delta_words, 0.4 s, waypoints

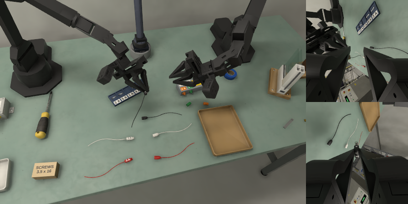R -3 565 431, 59 66 -47, 61 -74 -27, 10. L 97 546 465, -82 57 3, 57 82 -6, 26. Camera 719, 4 83 56, 100 -4 0

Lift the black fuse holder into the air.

R right 24 up 5 away 2 tipnear 3 ccw 3 tipright 5 close 10 L left 36 down 5 near 4 tipnear 1 cw 2 tipleft 10
